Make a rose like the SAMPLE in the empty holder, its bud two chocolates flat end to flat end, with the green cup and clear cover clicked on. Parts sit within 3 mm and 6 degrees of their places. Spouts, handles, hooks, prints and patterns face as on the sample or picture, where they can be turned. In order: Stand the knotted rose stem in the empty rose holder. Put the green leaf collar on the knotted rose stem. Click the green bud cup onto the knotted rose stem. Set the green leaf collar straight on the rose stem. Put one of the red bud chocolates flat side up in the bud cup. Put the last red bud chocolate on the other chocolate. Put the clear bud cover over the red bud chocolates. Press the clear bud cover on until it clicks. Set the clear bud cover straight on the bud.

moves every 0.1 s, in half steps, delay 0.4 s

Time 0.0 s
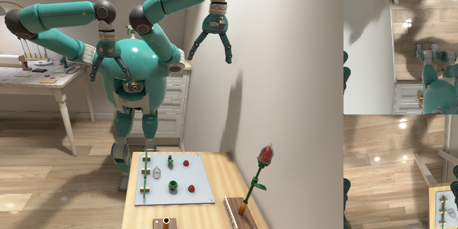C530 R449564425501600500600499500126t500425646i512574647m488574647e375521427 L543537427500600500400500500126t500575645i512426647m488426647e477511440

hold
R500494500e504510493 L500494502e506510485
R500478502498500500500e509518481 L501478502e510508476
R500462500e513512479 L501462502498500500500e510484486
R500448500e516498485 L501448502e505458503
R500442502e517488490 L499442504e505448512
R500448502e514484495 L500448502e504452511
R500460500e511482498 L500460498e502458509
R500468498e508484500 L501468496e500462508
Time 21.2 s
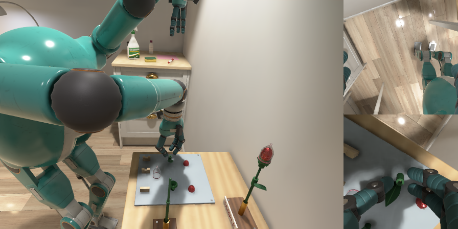C530 R511612375501600504579497562017t500482646i512516647m488516647e475533309 L511518461500600500472500404126t500575645i512426647m488426647e480496403

R500500500
hold
Rt500505500i500495500m500495500
Rt500506500m500494500
Ri500495500
Rt500504499i500497499m500497499
R500498500t500504499i500497499m500497499
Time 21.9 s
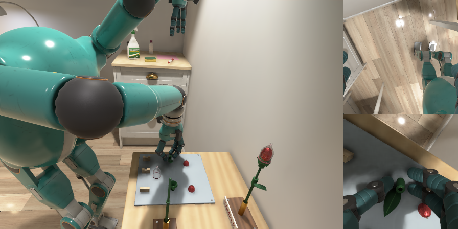C530 R511615375501600504579497562017t500483646i512516647m488516647e476535310 L511518461500600500472500404126t500575645i512426647m488426647e480496403

R500488500i500497499m500496499
R500472498t500503499
R501452496e493466494
R501434488500498500500t500502499m500497499
R500416467498496500500
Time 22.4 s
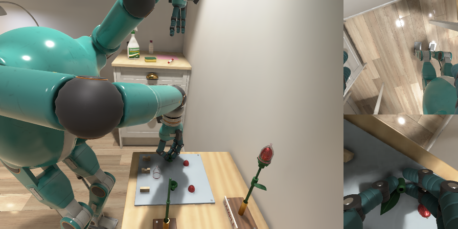C530 R511615375501600504579497562005t500489645i512510646m488511647e476535310 L511518461500600500472500404126t500575645i512426647m488426647e480496403

R498406446498494500500t500501499
R499402426498494500500i500501501
R498410415498492501500t500501500e452456441
R498418407498492501500t500502500i500499500e448460442
R496424403498492501500t500503499m500496498e446466444
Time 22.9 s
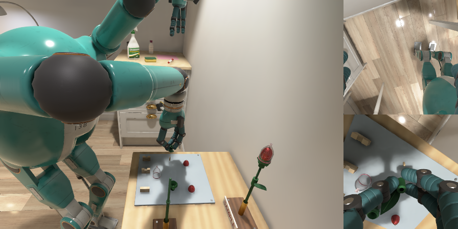C530 R511598370501600504577497563004t500489645i512509646m488511647e473527306 L511519461500600500472500404126t500575645i512426647m488426647e480496403

R496428396498492501500m500496499e445474448
R496434394496492501500t500502499m500497499e444478452
R497440390496492499500
R497446390498492500500t500501500i500501500
R496460394498492501500
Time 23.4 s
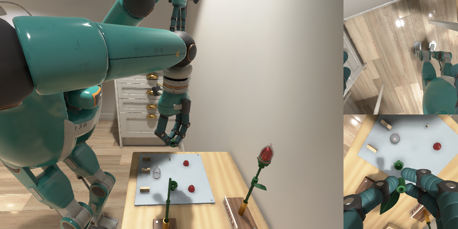C530 R509575346501600503573497569004t500489646i512508646m488511647e460515291 L511518461500600500472500404126t500575645i512426647m488426647e480496403

R497476409
R498498440
R499514469
R500514490
R500506498
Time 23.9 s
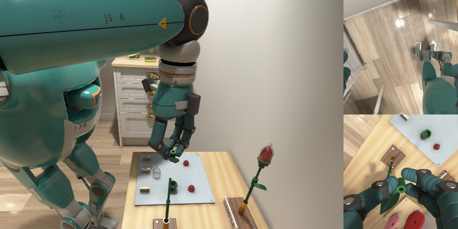C530 R508561318501600501567499574005t500488646i512509646m488511647e445512279 L511518461500600500472500404126t500575645i512426647m488426647e480496403

hold
hold
R500500500499502498500
R498502501499506496500m500498499
R498506501501506496500e491496496
R498510500501504496500e493498496
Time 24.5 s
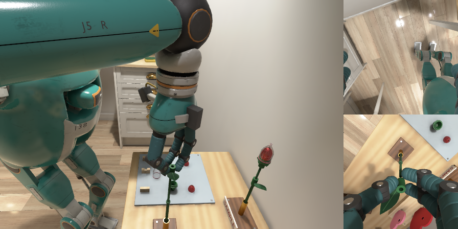C530 R508563311501600500567499574005t500488646i512509646m488511647e442514276 L511518461500600500472500404126t500575645i512426647m488426647e480496403

R500512500e497502497
R500516500500502500500e499504498
R500512500
R500512500
hold
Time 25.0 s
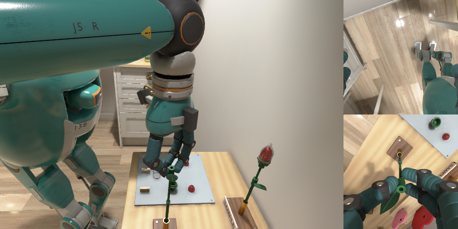C530 R507564311504600500570497571005t500488646i512509646m488511647e440513275 L511519461500600500472500404126t500575645i512426647m488426647e480496403

hold
hold
R500522502
R500544500
R500558500
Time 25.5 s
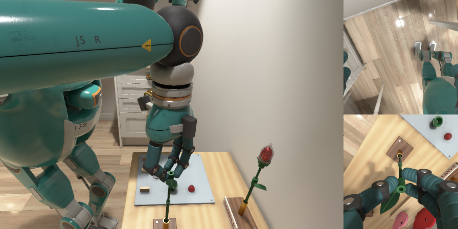C530 R508567311504600500570497571005t500488646i512509646m488511647e440514275 L511518461500600500472500404126t500575645i512426647m488426647e480496403

R500560500
R498554500
R498540500
R500522500
hold
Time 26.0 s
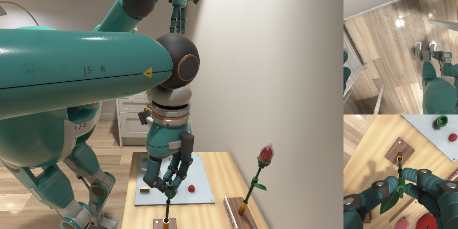C530 R508576311504600500570497571005t500488646i512509646m488511647e440517274 L511518461500600500472500404126t500575645i512426647m488426647e480496403

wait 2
Rt500501500m500499500
Rt500499500m500499500
Rt500498500i500502500m500502500
Rt500497500i500503500m500503500
Rt500496500i500505500m500504500
Rt500492500i500508500m500508500
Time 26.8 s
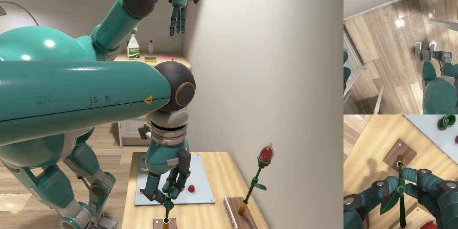C530 R508583311504600500570497571005t500488646i512509646m488511647e441521273 L511518461500600500472500404126t500575645i512426647m488426647e480496403

Rt500490500i500511501m500510500
hold
Ri500506500
hold
hold
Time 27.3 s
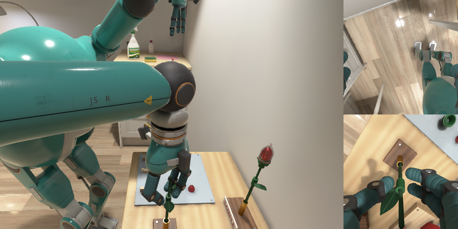C530 R508583311504600500570497571018t500481646i512516646m488518647e441521273 L511518461500600500472500404126t500575645i512426647m488426647e480496403

hold
R500492500
R500478500
R501460504e499478506 Le498500500
R503442513500502500500
R506458536500518500500
R513506567500544500500
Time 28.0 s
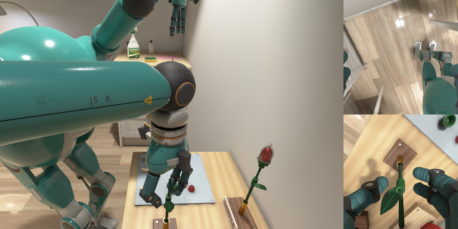C530 R508583311504600500570497571031t500475646i512523646m488524647e441521273 L511518461500600500472500404126t500575645i512426647m488426647e480496403

R515548582501562502500
R515562582501570502500e556510540
R513566575501574502500e550512539
R512570571502574500500e548520538
R510576560502568500500e545530535
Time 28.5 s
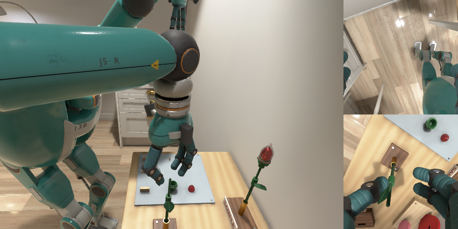C530 R509575319504600500581497559031t500475646i512523646m488524647e445517277 L511518461500600500472500404126t500575645i512426647m488426647e480496403

R509574547502560500500e538528532
R505564532502544500500
R501548515500522500500
R501528504
R500514502
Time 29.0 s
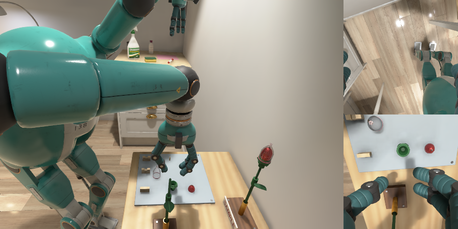C530 R513593339501600500600499498031t500475646i512523646m488524647e459522287 L511518461500600500472500404126t500575645i512426647m488426647e480496403

hold
hold
hold
R500510500
R500520500
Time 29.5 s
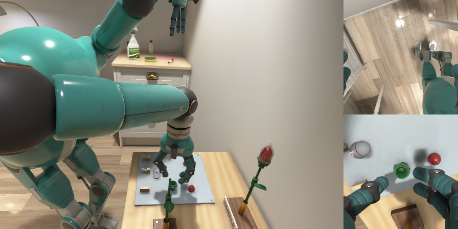C530 R514605343501600500597499478031t500475646i512523646m488524647e463527291 L511518461500600500472500404126t500575645i512426647m488426647e480496403

R500530500500502500500
R500534500
R500530500
R500520500
hold
R500504500
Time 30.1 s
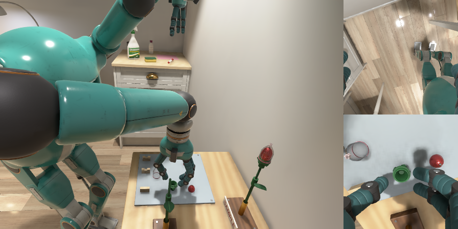C530 R514608343501600500597499477031t500475646i512523646m488524647e464529291 L511518461500600500472500404126t500575645i512426647m488426647e480496403

R500500500
hold
Rt500506499i500496500m500495499
Ri500495500m500494499
Rt500506500m500494500
Rt500505500i500495500m500495500
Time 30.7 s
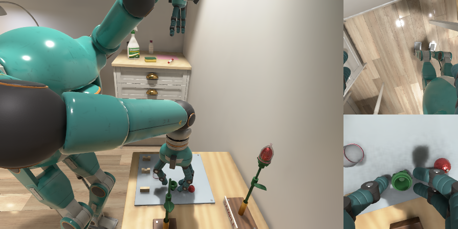C530 R514613343501600500597499477031t500475646i512523646m488524647e465532291 L511518461500600500472500404126t500575645i512426647m488426647e480496403

Rt500499500i500495500m500501500
Rt500502499i500499499m500498499
R500498500t500504498i500499499m500497499
R500488500t500505498
R500470500
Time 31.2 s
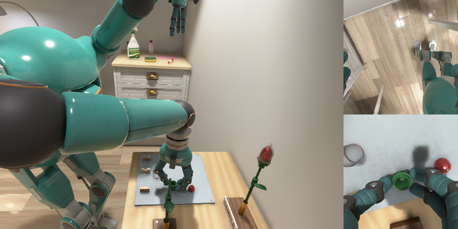C530 R514613343501600500597499477021t500481646i512519647m488519647e464531291 L511518461500600500472500404126t500575645i512426647m488426647e480496403

R499448496t500504499i500498499e491470496
R498428489e483456492
R498406475500502500500
R496390458
R493390443500502500500
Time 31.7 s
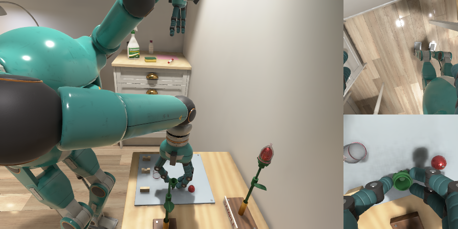C530 R514609343501600500597499477020t500481645i512519646m488519647e464530291 L511518461500600500472500404126t500575645i512426647m488426647e480496403

R491392434500504500500
R489396423500504500500e445456471
R488404419
R488416419498502500500
R489438425
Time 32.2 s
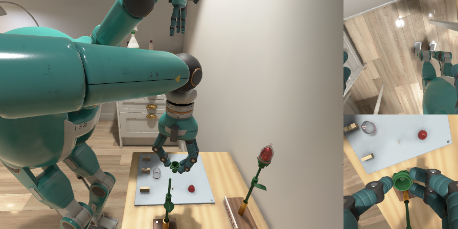C530 R512582333502600500597498476020t500482645i512519646m488519647e455518285 L511518461500600500472500404126t500575645i512426647m488426647e480496403

R492470447500502500500
R495498470
R499508487
hold
hold
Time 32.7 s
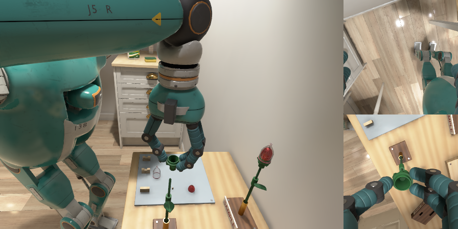C530 R509560312503600500596497474020t500482645i512519646m488519647e442510278 L511518461500600500472500404126t500575645i512426647m488426647e480496403

hold
R498504501495500503500
R498508501493500504500
R500512502
R500512500
R500512500
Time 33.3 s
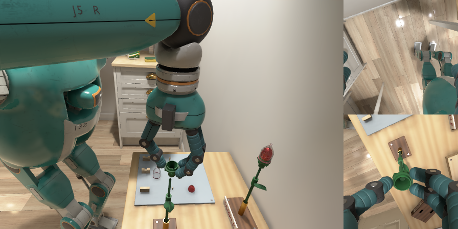C530 R508561310502600500596498473020t500482645i512519646m488519647e440511277 L511518461500600500472500404126t500575645i512426647m488426647e480496403

R500512500
R500512500
R500512500
hold
hold
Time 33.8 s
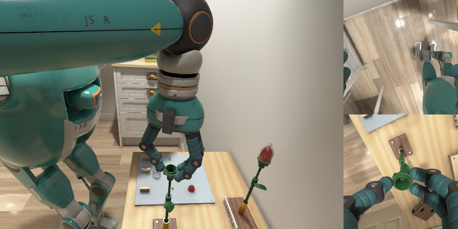C530 R508563310500600497596499473020t500482645i512519646m488519647e441511277 L511518461500600500472500404126t500575645i512426647m488426647e480496403

hold
Rt500501500i500499500m500498500
Rt500501500i500499500m500499500
R500498500502500500500t500499500i500502500m500502500
R500492500504500499500t500499500
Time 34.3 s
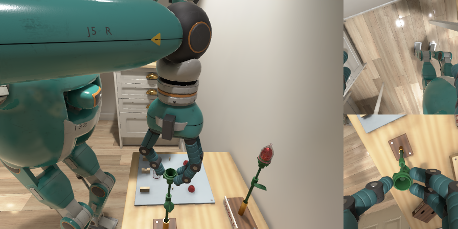C530 R508566310500600497596499473020t500482645i512519646m488519647e442512277 L511518461500600500472500404126t500575645i512426647m488426647e480496403

R500490498507500497500
hold
Rt500499500i500499500
hold
Rt500499500
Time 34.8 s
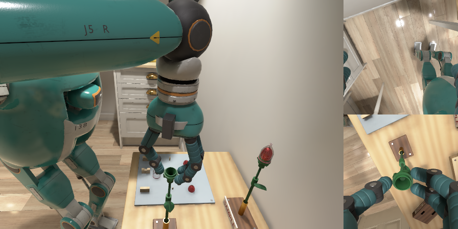C530 R508565310501600499596499473023t500480646i512521646m488520647e441512277 L511518461500600500472500404126t500575645i512426647m488426647e480496403

Rt500505500i500496501m500494500
hold
Ri500495500m500494500
Rt500504499i500496499m500497499
R500504500t500506498i500496498m500496498
R500510500t500507497i500495498m500495498
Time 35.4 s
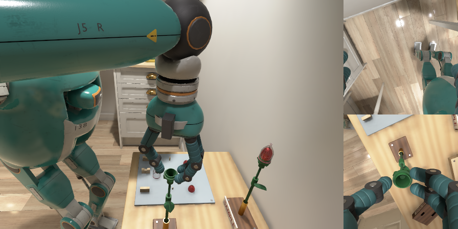C530 R508564310501600501596499473020t500482646i512519647m488518647e440512276 L511518461500600500472500404126t500575645i512426647m488426647e480496403

R500516500
R500524500t500505498
R498530500
R499536498499500504500e504504501
R499538496t500506499
